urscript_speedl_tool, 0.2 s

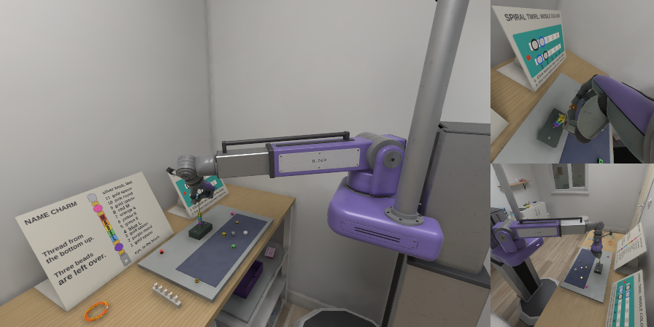R -190 436 852, -17 98 9, 47 0 88, 0, tips 18 35 104, 19 59 104, 7 34 80, -8 30 72, -17 32 65. Camera 1398, 0 30 95, 100 0 0

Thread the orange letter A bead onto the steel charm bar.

speedl(in_tool([-0.017, 0.002, 0.099, 0.01, 0.41, 0.00]), a=5)
rq_move(255)
set_thumb([0.000, 0.000, 0.000])
set_index([0.000, 0.000, 0.000])
set_middle([0.000, 0.000, 0.000])
set_ring([0.000, 0.000, 0.000])
set_little([0.000, 0.000, 0.000])
